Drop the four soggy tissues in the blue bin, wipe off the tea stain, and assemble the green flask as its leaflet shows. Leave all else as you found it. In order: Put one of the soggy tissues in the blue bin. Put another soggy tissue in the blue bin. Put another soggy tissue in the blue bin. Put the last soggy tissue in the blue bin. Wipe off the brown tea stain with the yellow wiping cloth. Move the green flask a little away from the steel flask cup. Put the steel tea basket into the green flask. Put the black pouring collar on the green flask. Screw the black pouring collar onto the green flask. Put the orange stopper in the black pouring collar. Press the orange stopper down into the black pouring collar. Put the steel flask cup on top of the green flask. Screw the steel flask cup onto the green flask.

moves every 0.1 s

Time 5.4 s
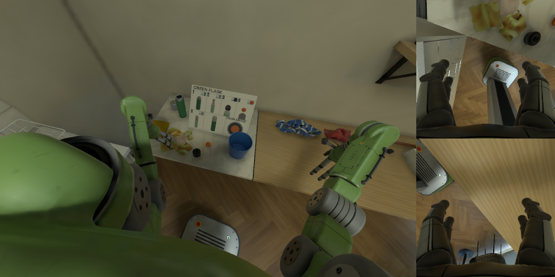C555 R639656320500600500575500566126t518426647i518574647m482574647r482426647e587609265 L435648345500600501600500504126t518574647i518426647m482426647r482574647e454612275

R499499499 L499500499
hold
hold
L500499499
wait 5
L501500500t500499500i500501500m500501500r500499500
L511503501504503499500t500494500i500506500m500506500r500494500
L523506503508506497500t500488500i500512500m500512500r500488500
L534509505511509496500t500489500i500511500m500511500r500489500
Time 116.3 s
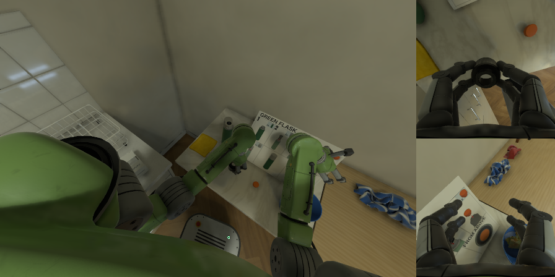C555 R620632309580560503498508400084t518450647i518550646m482550646r482450646e552616235 L531664327501600500554499416035t519526646i518475646m482475646r482525646e474614277

R449520519503481493500 L481468545
R448520519503481493500e497507484 L480468544e508485526
R448521519502481494500 L481468544e508484528
R448521519503480494500e501503488 L481468545e507482530
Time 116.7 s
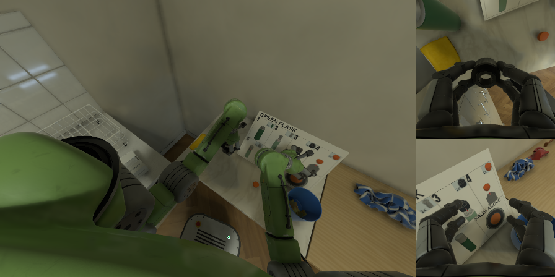C555 R599640318582552526525510404084t518450647i518550646m482550646r482450646e550620225 L524651346500600500554499416035t519526646i518475646m482475646r482525646e478608288

R449521519503480494500 L481469544
R449521518503480494500 L482469544
R449520519503481494500 L490473545
R449520519503481494500 L499477544
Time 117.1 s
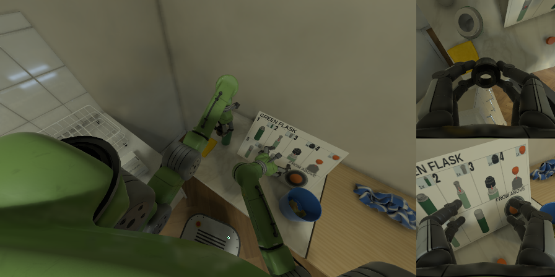C555 R578648326576543549550510414084t518450647i518550646m482550646r482450646e552623221 L517639365500600499554499416035t519526646i518475646m482475646r482525646e480598302

R449521520502480494500 L508486535
R450521520503480494500 L512493523
R450521521503481494500 L510497510
R452522523502481494500 L504499502
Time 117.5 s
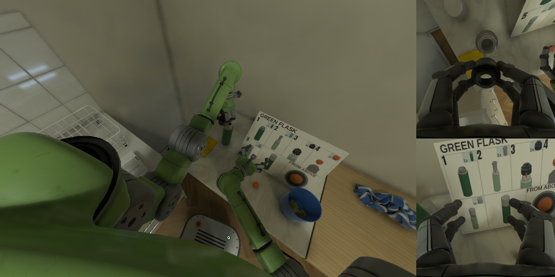C555 R557657335564534569571507430084t518450647i518550646m482550646r482450646e552627223 L520635376500600499554499416035t519526646i518475646m482475646r482525646e485593311

R456522528502481495500
R459524533502482496500
R462525537502483497500
R464525538501484497500
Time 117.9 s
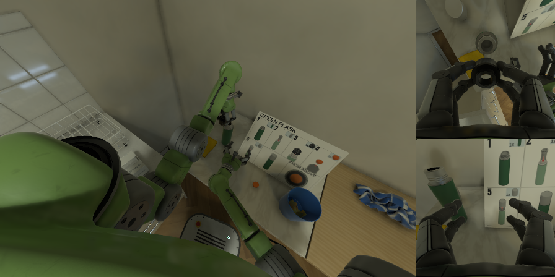C555 R540666349548528583586504449084t518450647i518550646m482550646r482450646e548632232 L521635377500600500554500416035t519526646i518475646m482475646r482525646e485593311

R466524537501484497500
R468522534501485497500
R475518526501488498500
R483512517500491499500
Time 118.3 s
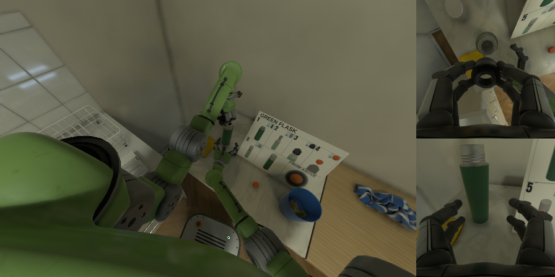C555 R527675363533524591594500466084t518450647i518550646m482550646r482450646e542635242 L521636376500600500554500416035t519526646i518475646m482475646r482525646e485593311

R491507508500494500500
Lt500487496m501519494
hold
hold
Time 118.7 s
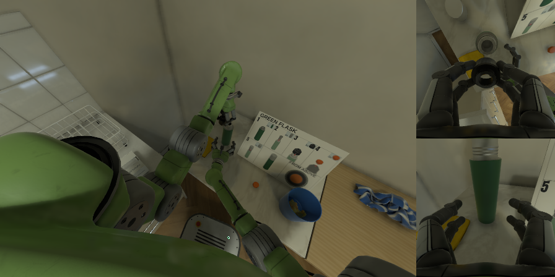C555 R525677366529524593596500470084t518450647i518550646m482550646r482450646e541635244 L521636376500600500554500416035t519526646i518475646m482476646r482525646e485593311

hold
L500499499
L501499498
R501499499
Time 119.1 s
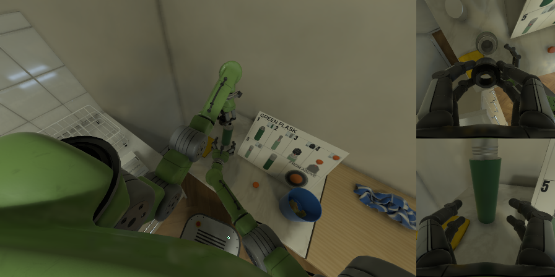C555 R525677366529524593596500471084t518450647i518550646m482550646r482450646e541635244 L521636376500600500554500416035t519526646i518475646m482476646r482525646e485593311

hold
hold
hold
R502500508t500502500i500499500m500499500r500501500 L508500504
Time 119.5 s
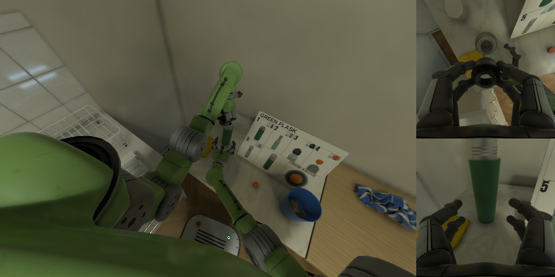C555 R525677366529524593596500471084t518450647i518550646m482550646r482450646e541635244 L521636376500600500554500416035t519526646i518475646m482476646r482525646e485593311

R505502517t500511500i500486500m500486500r500514500 L517501509t499487496i501520493m501519493r501480493
R508502524t500503500i500498500m500498500r500502500 L521503512
R509503524t500505500i500491500m500491500r500509500 L520505511i501520493m501519493r501480493
R507502521t500498500i500502500m500502500r500498500 L513507507i501520493m501520493r501480493
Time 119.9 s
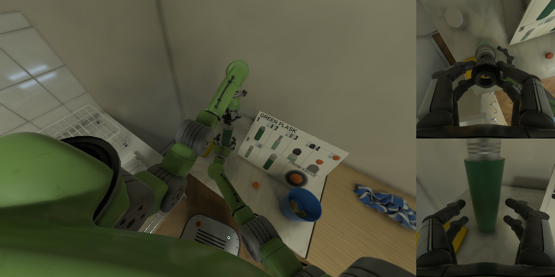C555 R528678375529524593595500470071t518456647i518543647m482543647r482457647e539634251 L529637380500600499554500416035t519526646i518475646m482475646r482525646e490591316

R506501517i500502500m500502500r500498500 L506510502t499486496i501520493m501520493r501479493
R503499509 L501513498
L500514498
L500515498i501520493m501520493r501480493
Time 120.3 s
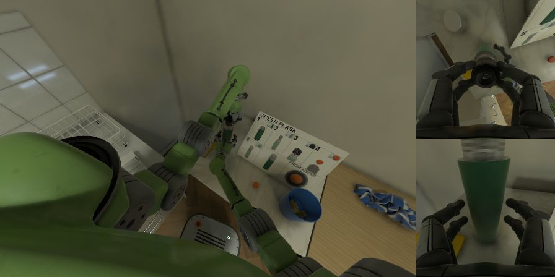C555 R529678379529524593596500470073t518455647i518545647m482545647r482455647e539634255 L530643381500600500554500416035t518526646i518475646m482475646r482525646e491594316

L500515499i501520493m501519494r501480493
L500513499t500487496i501519493m501519494r501480493
L500510499i501519494m501519494r501480494
L500506499i501519494m501519494r501480494
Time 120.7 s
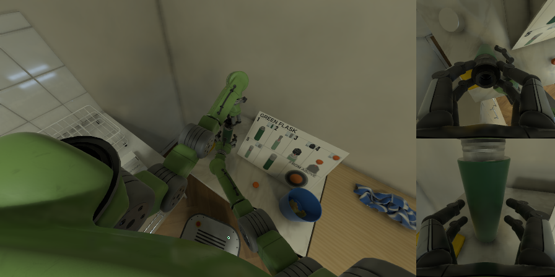C555 R529678379529524593596500471074t518455647i518545647m482545647r482455647e539634255 L530648381500600500554500416035t519526646i518475646m482475646r482525646e491597316

Lt499487496i501519494m501519494r501480494
L500501498i501519493m501519494r501480493
Rt500502500i500497500m500497500r500503500 Li501519493m501519494r501480493
Rt500508500i500492500m500492500r500508500 Li501519493m501519494r501480493
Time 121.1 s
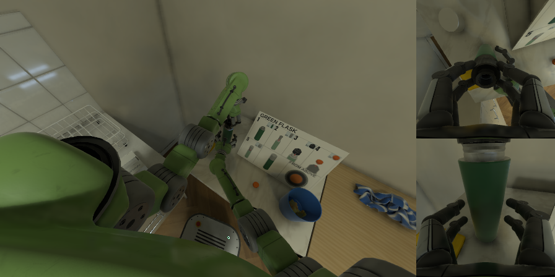C555 R529678379529524593596500471073t518455647i518544647m482544647r482456647e539634255 L530649382500600500554500416035t519526646i518475645m482475646r482525646e491597316

Rt500511500i500488500m500488500r500512500 Li501520493m501519493r501480493
Rt500501500i500498500m500498500r500502500 Lt499486496i501520493m501520493r501479493
Rt500510498i500485498m500485498r500515498 Li501520493m501520493r501479493
Rt500522494i500467491m500468491r500532491 Li501520493m501520493r501479493
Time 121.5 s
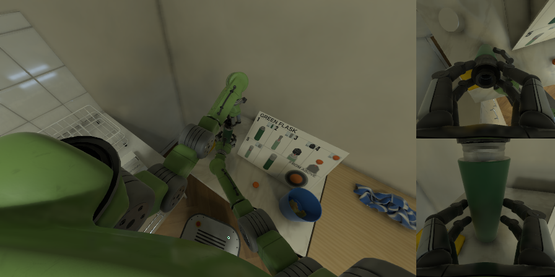C555 R530678379529524593596500470057t518464647i518536647m482535647r482465647e539634255 L530649382500600500554500416035t518526646i518475645m482475646r482525646e491597316

Rt500535488i500452480m500453480r500547480 Li501520493m501520493r501479493
Rt500534488i500453479m500454479r500546479 Li501520493m501520493r501479493
Rt500531489i500456482m500458482r500542482 Li501520493m501520493r501479493
Rt500527491i500460485m500462485r500538486 Li501520493m501520493r501480493
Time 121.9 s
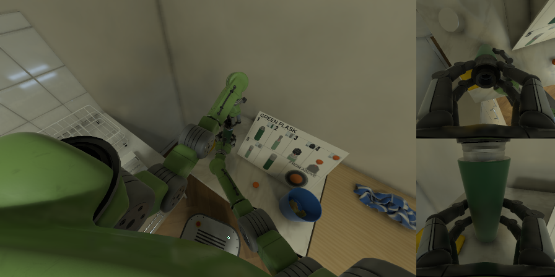C555 R529678379529524593596500470052t518466646i518535646m482533646r482467646e539634255 L530649382500600500554500416035t518526646i518475645m482475646r482525646e491597316

Rt500525492i500463487m500465487r500535488 Li501520493m501520493r501480493
Rt500523493i500465488m500466488r500533489 Li501520493m501520494r501480493
Rt500522494i500466489m500468489r500532490 Li501520493m501520494r501480493
Ri500467489r500531490 L500501498500503500500t500487496i501519494m501519494r501481494
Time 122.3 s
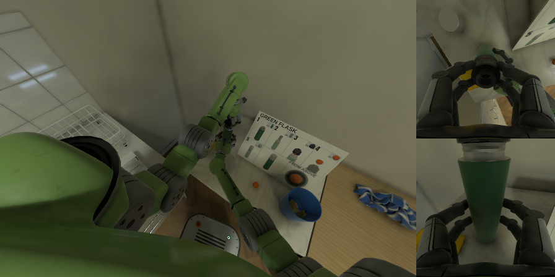C555 R529678379529524593596500470053t519466646i518535646m482534646r482467646e539634255 L530649382500600500554500416035t518526646i518475645m482475646r482525646e491597316

L500501498500518500500t500489496i501517494m501517494r501482494
Rt500521494e500499501 L500501498500535500500t500490497i501516495m501516495r501483495e501509502
L500501498500547500500i501515495m501515495r501484495
L500501498500552500500i501515496m501514496r501485496
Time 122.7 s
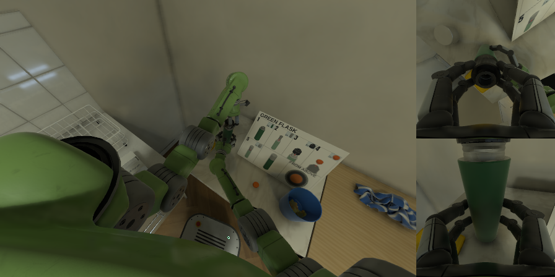C555 R529678379529524593596500470053t519466646i518535646m482534646r482467646e539633255 L530648382500600500515500401035t519526646i518475645m482475646r482525646e491600316

L500501499500553500500t499491498i501515496m501514496r501485496
L500501499500553500500i502514496m502514496r502486496
Re500499501 L500501498500553500500i502514496m502514496r502486496e502510503
L500501498500554501500i502514496m502513497r502486496
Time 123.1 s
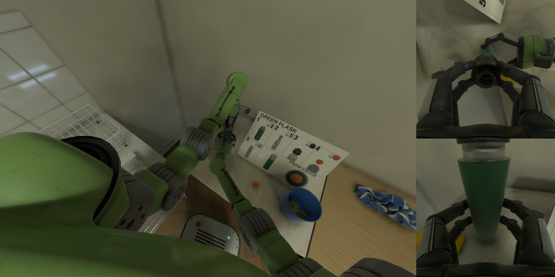C555 R529678379529524593596500470053t519466646i518535646m482534646r482467646e539633255 L530648382501600500444501417035t519526646i518475646m482475646r482526646e491603317

L500501498500555501500i502514496m502513497r502486496
Rt500522494i500466489r500532490 L500501498500554500500i502514496m502513496r502486496
L500501498500553500500i502514496m502514496r502486496
L499501498500554500500i502514496m502514496r502486496
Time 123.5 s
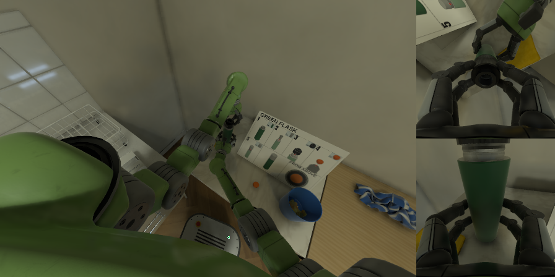C555 R529677379529524593596500470053t519466646i518535646m482534646r482467646e538632255 L530648381500600500402500479035t518526646i518475646m482475646r482526646e491605317

L500501499500554500500i502514496m502513496r502486496
L500501499500554500500i502514496m502513496r502486496
L500501498500554500500i502514496m502513496r502486496
L499501498500554501500i502514496m502513496r502486496
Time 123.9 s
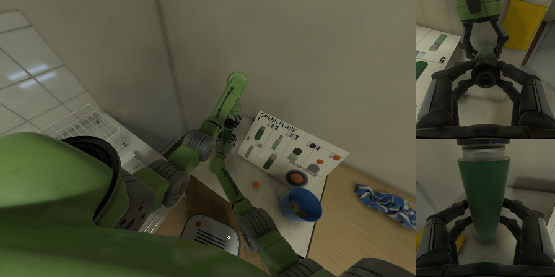C555 R529678379529524593596500470053t519466646i518535646m482533646r482467646e538632255 L530648382501600500415500553035t518526646i518475646m482475646r482526646e492608318

L500501498500554500500t499492498i502514496m502513496r502486496
L500501498500554500500i502514496m502513496r502486496
L499501498500554500500i502514496m502513496r502486496
L499501499501553500500i502513496m502513496r502486496
